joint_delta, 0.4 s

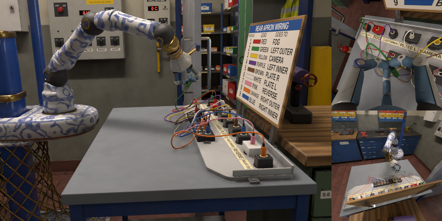R joints 34 44 5 62 39 70 60, 665 -181 1031, 44 48 -75, -9 -81 -58, 3, tips 0 -3 132, 12 8 132, -11 6 131. Torso joints 493. Base. Camera 510 -1460 1203, 3 97 -22, 100 -4 -3

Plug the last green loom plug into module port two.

R534622598466658430424497t500502499i497498498m501500499 B500500500
